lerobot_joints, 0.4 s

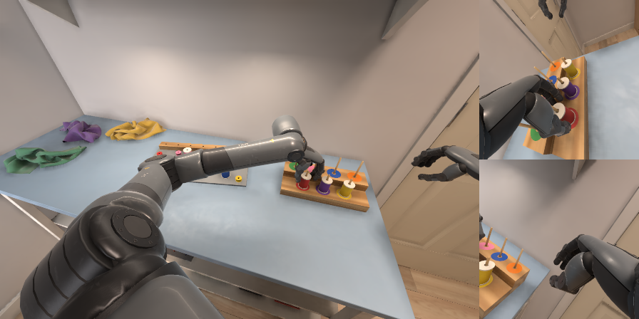R joints 52 35 -28 78 74 -47 -8, 758 -81 179, 23 44 -87, 71 53 46, 23, tips 17 27 123, 25 66 125, 6 66 125, -14 67 121. L joints 36 55 -34 108 59 -65 15, 618 183 79, -1 -1 -100, -85 53 0, 45, tips 17 -16 124, 26 -78 125, 6 -77 125, -13 -40 66. Torso joints 584. Base. Head 41 40. Camera 115 56 549, 58 50 -64, 66 -75 0
{"right_j1.pos": 52.2, "right_j2.pos": 35.3, "right_j3.pos": -27.6, "right_j4.pos": 78.0, "right_j5.pos": 73.9, "right_j6.pos": -47.4, "right_j7.pos": -8.0, "right_grip.pos": 23, "right_thumb_x.pos": 16.9, "right_thumb_y.pos": 27.0, "right_thumb_z.pos": 123.3, "right_index_x.pos": 25.3, "right_index_y.pos": 66.2, "right_index_z.pos": 124.6, "right_middle_x.pos": 5.6, "right_middle_y.pos": 65.8, "right_middle_z.pos": 124.7, "right_ring_x.pos": -14.4, "right_ring_y.pos": 67.0, "right_ring_z.pos": 121.2, "left_j1.pos": 36.4, "left_j2.pos": 55.3, "left_j3.pos": -34.5, "left_j4.pos": 107.9, "left_j5.pos": 58.7, "left_j6.pos": -65.3, "left_j7.pos": 15.0, "left_grip.pos": 47, "left_thumb_x.pos": 16.8, "left_thumb_y.pos": -16.0, "left_thumb_z.pos": 123.7, "left_index_x.pos": 26.3, "left_index_y.pos": -77.6, "left_index_z.pos": 124.8, "left_middle_x.pos": 5.6, "left_middle_y.pos": -77.0, "left_middle_z.pos": 124.7, "left_ring_x.pos": -13.1, "left_ring_y.pos": -40.1, "left_ring_z.pos": 66.0, "t1.pos": 583.8, "forward.pos": 0.0, "left.pos": 0.0, "turn_left.pos": 0.0, "pan.pos": 41.0, "tilt.pos": 39.9}

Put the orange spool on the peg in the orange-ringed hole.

{"right_j1.pos": 52.2, "right_j2.pos": 35.3, "right_j3.pos": -27.6, "right_j4.pos": 78.1, "right_j5.pos": 73.9, "right_j6.pos": -47.4, "right_j7.pos": -8.0, "right_grip.pos": 24, "right_thumb_x.pos": 17.0, "right_thumb_y.pos": 26.9, "right_thumb_z.pos": 123.3, "right_index_x.pos": 25.3, "right_index_y.pos": 65.9, "right_index_z.pos": 124.7, "right_middle_x.pos": 5.6, "right_middle_y.pos": 66.0, "right_middle_z.pos": 124.7, "right_ring_x.pos": -14.9, "right_ring_y.pos": 66.8, "right_ring_z.pos": 121.2, "left_j1.pos": 37.6, "left_j2.pos": 56.0, "left_j3.pos": -33.5, "left_j4.pos": 108.5, "left_j5.pos": 60.1, "left_j6.pos": -67.0, "left_j7.pos": 15.3, "left_grip.pos": 47, "left_thumb_x.pos": 17.1, "left_thumb_y.pos": -16.2, "left_thumb_z.pos": 123.7, "left_index_x.pos": 26.6, "left_index_y.pos": -77.7, "left_index_z.pos": 124.8, "left_middle_x.pos": 5.6, "left_middle_y.pos": -77.1, "left_middle_z.pos": 124.6, "left_ring_x.pos": -13.3, "left_ring_y.pos": -39.8, "left_ring_z.pos": 66.0, "t1.pos": 583.9, "forward.pos": 0.0, "left.pos": 0.0, "turn_left.pos": 0.0, "pan.pos": 40.9, "tilt.pos": 39.9}
